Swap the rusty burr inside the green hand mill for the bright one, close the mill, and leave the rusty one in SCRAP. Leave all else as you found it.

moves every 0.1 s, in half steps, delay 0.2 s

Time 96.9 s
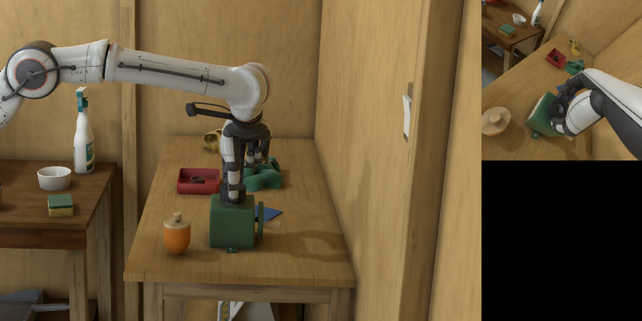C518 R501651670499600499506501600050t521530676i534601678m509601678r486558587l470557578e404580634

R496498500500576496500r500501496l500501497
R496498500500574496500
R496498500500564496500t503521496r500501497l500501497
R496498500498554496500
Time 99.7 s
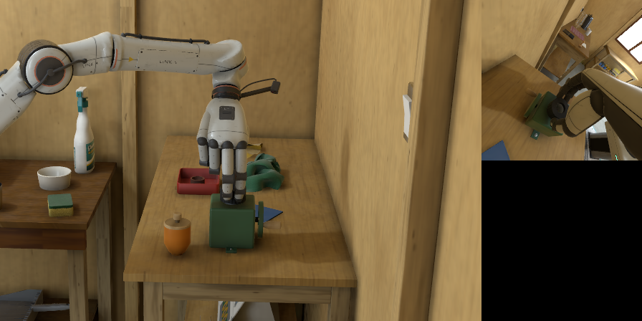C518 R501651670499600500501500400054t521528677i534603678m509603678r485560580l469559572e402584660

Rt500496500r501496504
Rr500498508l501497507
R498498498500494500500r500499506l501499505
R498498498500470500500r500500504l502497505
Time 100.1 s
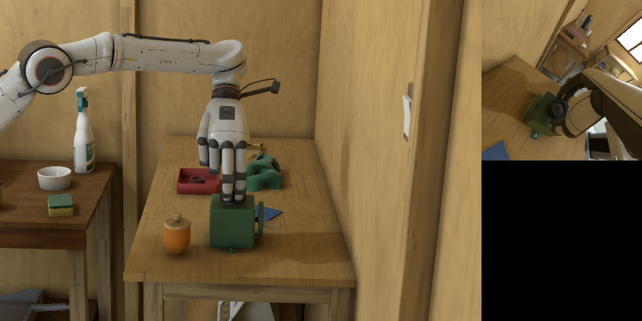C518 R501651670499600500501500400063t522524677i534608678m509609678r486558583l468558574e402584660

R498498500500444500500r500500503l501498504
R496496500502430498500r500500503l501498504
R496496500502424498500r500500503
R496496498502420498500r500500503l500501502
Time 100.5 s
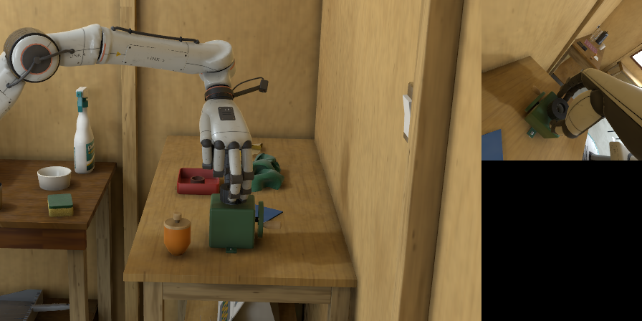C518 R501651670499600499523499403064t522523677i534608678m509609678r486557588l470555580e396577658

R498498498502416498500r500500503
R498498498502412498500l500501502
R496496498502418496500
R496496498502432496500
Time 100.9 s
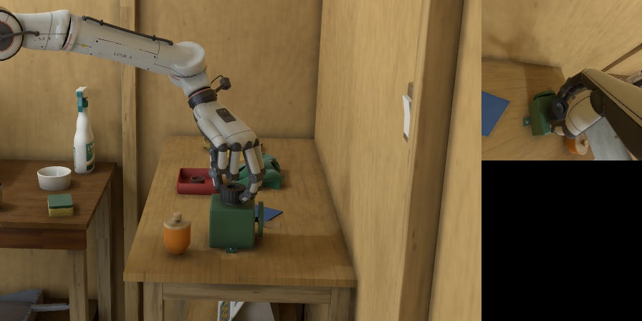C518 R501651670498600499575501434064t522523677i534608678m509609678r486557593l470555583e380565649

R496496498502442498500
R498498498502446498500
R498496496502448498500
R498496496502452498500
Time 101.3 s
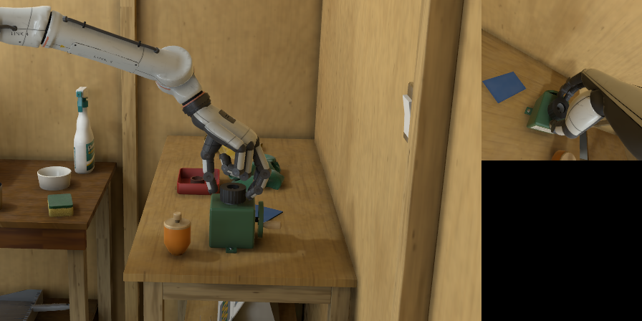C518 R501651671499600499599501488064t522523677i534609678m509609678r486558594l470555585e372560642

R500498496502454498500
R500498498502456500500
R498498498502456500500
R498498498504452500500
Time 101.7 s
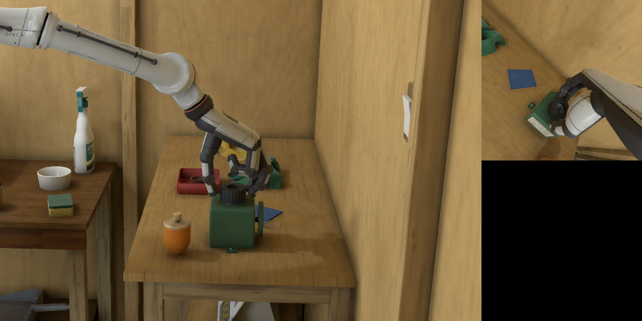C518 R501651670500600498597501524064t522523677i534609678m509609678r486558594l470555585e371560638

R498498498504450500500
R500498498502450500500
R500498500502450500500
R500498498502442502500
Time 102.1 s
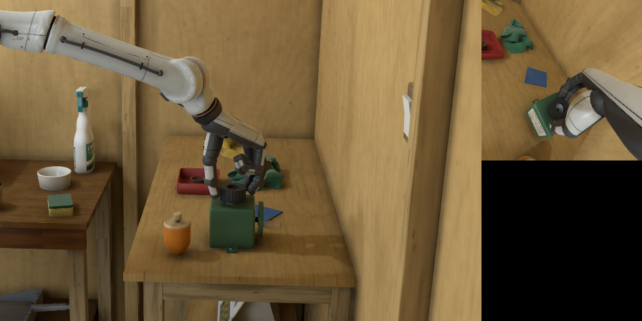C518 R501651670500600499582501558064t522523677i534609678m509609678r486558594l470555585e376561636

R498498498502432502500
R498500498502426502500
R498500500502422502500
R498500498502420502500t500501500m500499500
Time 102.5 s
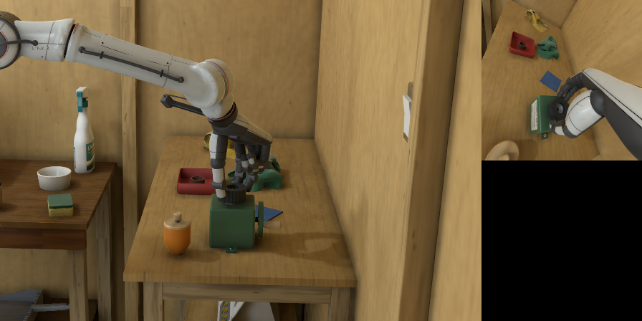C518 R501651670501600499547501588064t522523677i534609678m509609678r486558594l470555585e386566634

R498500498502424504500t500505500i499496500m500495500
R498500500502432504500
R500500500500438504500t499505500i500496500m500495500
R498500500500448504500t499504500i500496500m500495500
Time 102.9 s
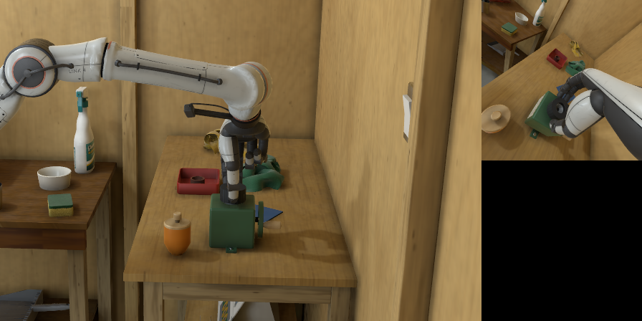C518 R501651670501600500490500600059t522526677i534607678m509606678r486558594l470555585e403579634

R498500502500472504500t500504500i500496500m500495500
Rt500501500i500500501m500499500
Rt500508499i500498500m500497499r500500498l501500498
R496500498500506502500t501516497i499494499m500493498r500500496l501501496
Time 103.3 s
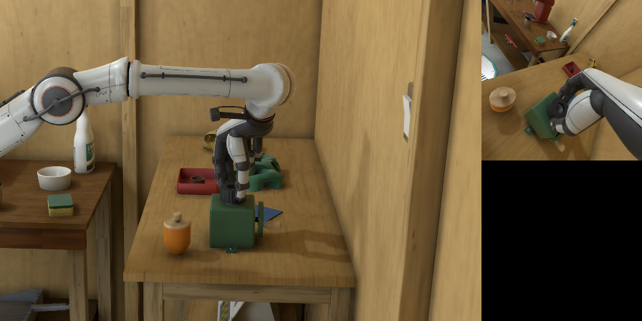C518 R501651670501600500461500592053t522529677i534603678m509602679r486558594l470555585e415593636

R496500498500530502500t501520496i499491498m500491497r500500496
R496500500500552500500r500500496l501501496
R496498500500560498500t503521496i499490498m500489497r500500496l501501496
R496498500500568498500r500500496
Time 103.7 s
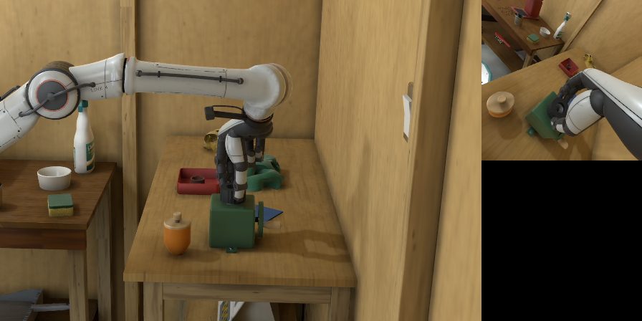C518 R501651670499600500475500597050t520531676i534602678m509602678r486558590l470556581e413590635

R496498500500578498500r500501496l500501497
R496498500502580496500r500501496l500500497
R496498500502578496500
R496498500500576496500r499501496l500501497
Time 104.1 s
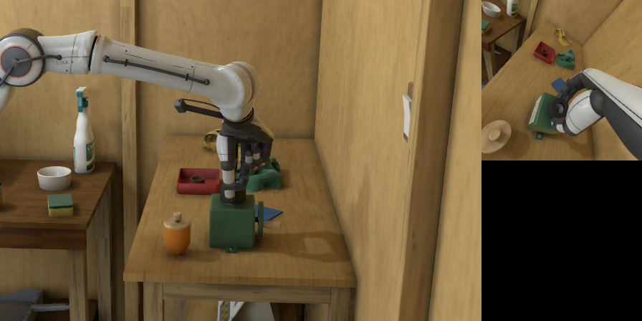C518 R501651670498600499528501596050t520531677i534602678m509601678r486558585l470557577e397574634

R496498500500568496500
R496498500500558496500
R496498500498552498500r500502498l500501499
R496498500498550498500
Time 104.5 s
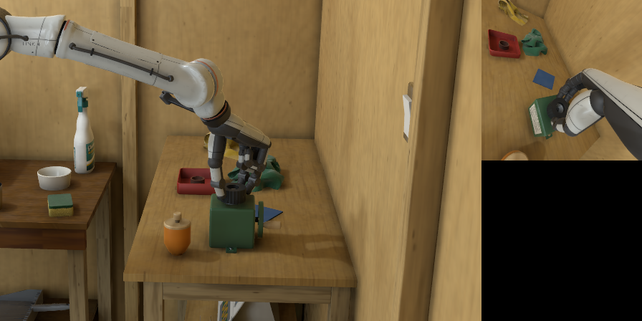C518 R501651670499600500570501571050t520531677i534602678m509602678r486559581l469558574e381564635

R496498502498548498500
R496498502500548498500
R498498502500546498500
R498498502498546500500
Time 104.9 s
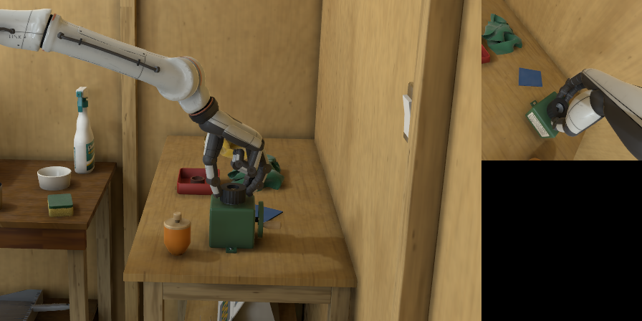C518 R501651670499600500594501535049t521531677i534602678m509602678r486560579l469559573e374561637

R498498502498546500500
R498498502498548498500
R496498502498552498500
R498498502498554500500
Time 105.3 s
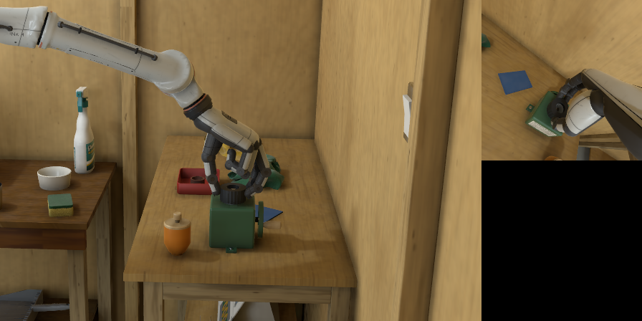C518 R501651670499600500600501505049t521531677i534602678m509602678r486560579l469559573e371560639

R498498500498558500500
R498498500498570500500
R498498500498582500500
R500498500498586500500
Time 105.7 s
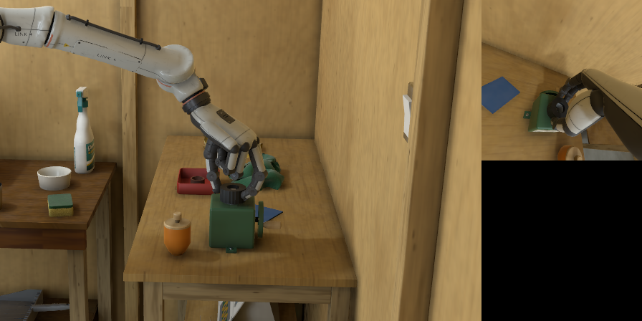C518 R501651670500600501594501465049t521531677i534602678m509602678r486560579l469559573e373561643

R500498500498586500500
R500496500498584502500t504521496
R500496500498576502500
R500496500498572502500
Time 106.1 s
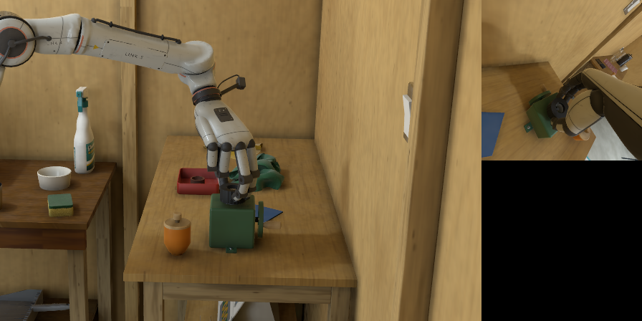C518 R501651670500600500547500412050t521531677i534602678m509601678r486560579l469559573e385568652

R500496500500556500500t502511498i499495499m500494498
R500498498500528500500t499500500i500499500m500499500
Rt500499500i500501500m500501500
Rt500498500i500502500m500502500
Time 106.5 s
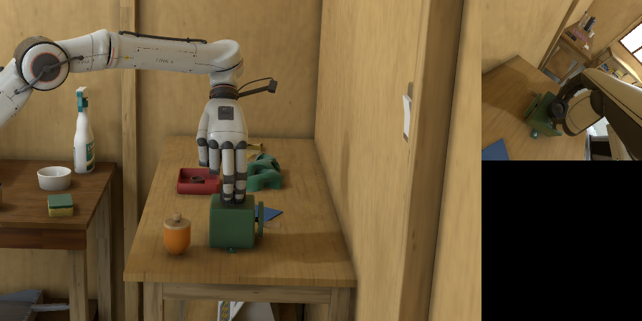C518 R501651670500600500502500400050t521531677i534602678m509602678r486560579l469559573e400582659

Ri500502500m500502500
R498498500t501498500i500503500m500503500
Rt501494500i500505500m500506500r500500504l501498503
Rt500495500m500505500r500498505l501497505
Rt500497500r500497510l501497508
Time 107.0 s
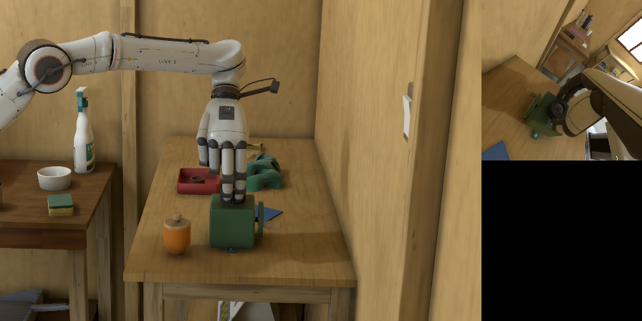C518 R501651670500600500501500400055t521528677i534604678m509604678r486560579l469559572e401583660

hold
R498498498500484500500r500500505l500500504
R498498498500456500500t500501500r500500503l500500502
R498496498500436500500r500500503l500500503
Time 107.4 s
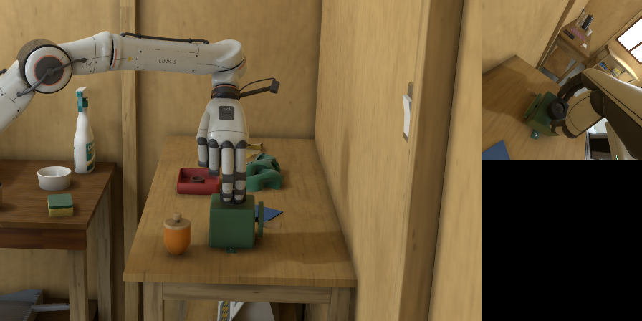C518 R501651671500600500501500400065t521523677i534609678m509610678r486557589l469556580e401583660

R498496498500426500500
R498496498502420498500r500500502l501500502
R496496498502418498500
R496496498502416498500
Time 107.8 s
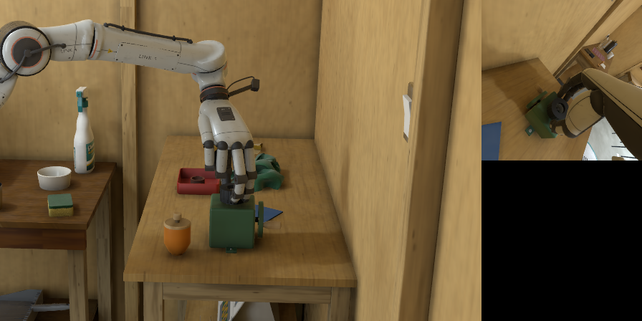C518 R501651670498600499543500410064t521524677i534609678m509610678r486558592l469556584e390572655

R498496500502414498500
R498496498502424496500
R496496498502438496500
R496496498502444498500
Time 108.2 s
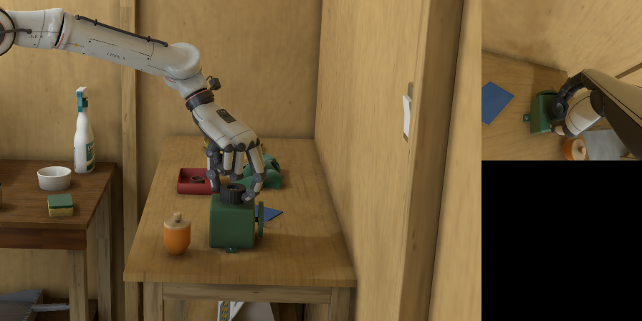C518 R501651671498600499589501454064t521524677i534609678m509610678r486558594l470556584e376562645

R498496498502446498500
R500496496504450498500
R500496496504454498500
R500496496502456498500
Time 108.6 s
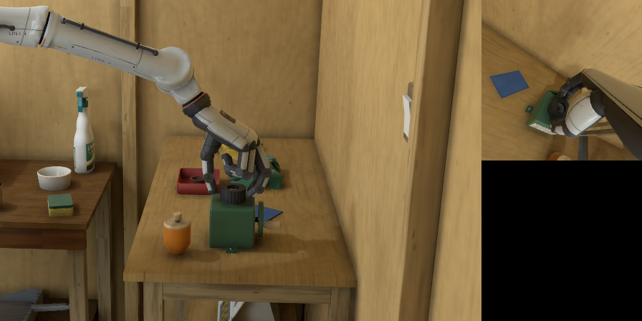C518 R501651671499600498600501498064t521524677i534609678m509610678r486558594l470556584e371560640

R498498498502454498500
R500498498502454500500
R500496498502452500500
R500496498502450500500
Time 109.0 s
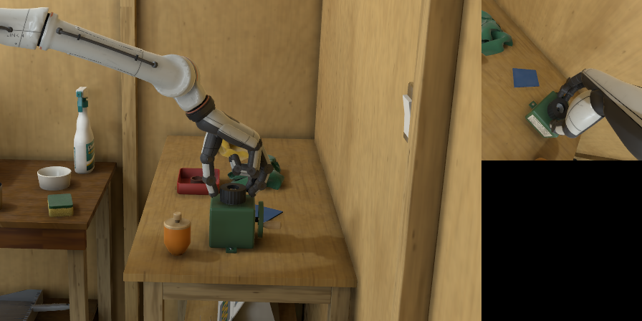C518 R501651670500600499596501528064t521524677i534609678m509610678r486558594l470556584e372560638

R498498498502450500500
R498498498504446500500
R500498498502438500500
R500498498502430502500
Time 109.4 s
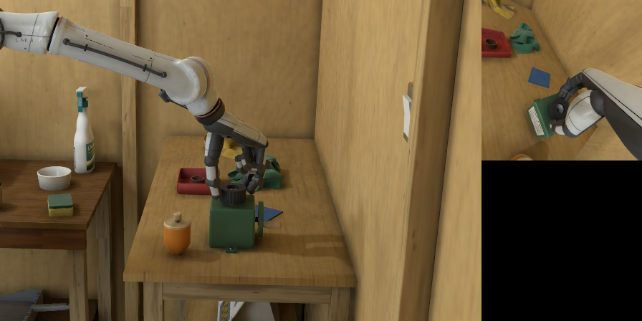C518 R501651670500600499576501565064t521524677i534609678m509610678r486558594l470556584e378562636

R498498498502424502500
R500500498502420502500
R500498498502420502500t500504500i500497500m500496500
R500500498500428504500t500505500i500495500m500494500
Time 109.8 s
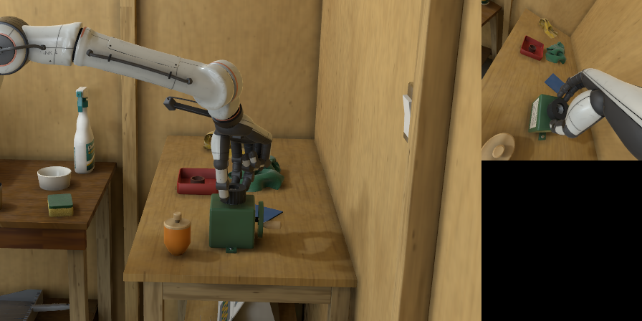C518 R501651670501600499533501594064t521524677i534609678m509610678r486558594l470556584e392570634

R498500498500438504500t500505500i500495500
R498500500500440504500t500505500i500495500m500494500
R498500502500458504500t500504500i500495500m500494500
Rt500500499i500499500m500498499
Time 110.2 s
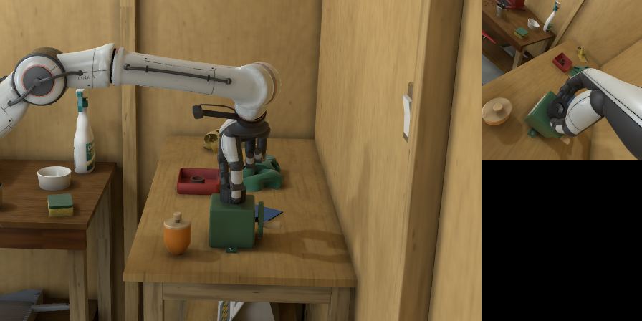C518 R501651670501600500479500598055t521528677i534605678m509604678r486558594l470556584e409585635

Rt500508498i499497499m500497498r500500498l500500499
Rt501517497i499494499m500494498r500500496l500500496
R498500498500518500500t501521496i499491498m500492497l501501496
R496498498500542500500r500500496l501501496
